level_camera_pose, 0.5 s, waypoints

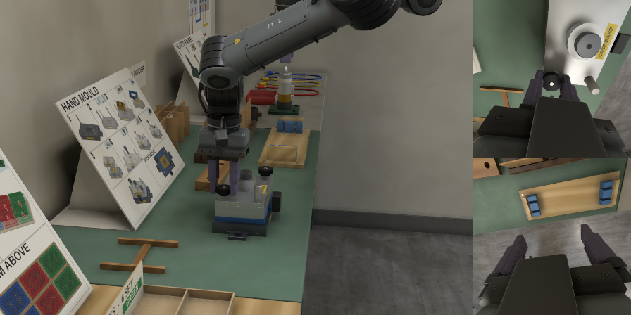R 139 253 1670, 0 100 0, 14 0 99, 94. L -23 444 1161, 0 100 1, 98 0 -22, 31. Base. Camera 536, 0 31 95, 100 -1 0
R535563667500600500514500599094 L494611540500600501598500478031 B500500500

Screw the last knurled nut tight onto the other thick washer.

R535563668 L494611540500600500573500431001
